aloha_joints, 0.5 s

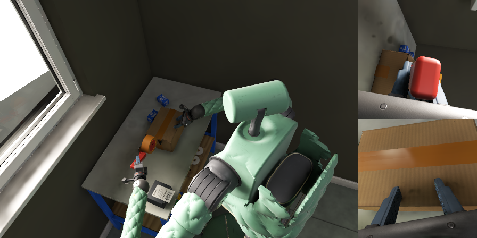R joints 32 55 -63 123 23 -50 43, 665 -164 140, 63 37 -69, 50 -87 0, 55. L joints 4 62 -40 129 -17 -19 148, 613 218 212, 79 -56 -23, 10 -26 96, 22. Torso joints 907. Base. Camera -194 612 1597, 46 -43 -77, -74 -67 -7
[0.076, 1.084, -0.690, 2.255, -0.302, -0.328, 2.585, 0.20, 0.560, 0.953, -1.091, 2.153, 0.395, -0.866, 0.749, 0.50, 0.907, 0.000, 0.000, 0.000]

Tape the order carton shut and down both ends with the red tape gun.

[0.041, 1.038, -0.649, 2.240, -0.295, -0.305, 2.547, 0.00, 0.561, 0.951, -1.096, 2.144, 0.405, -0.865, 0.744, 0.50, 0.907, 0.000, 0.000, 0.000]
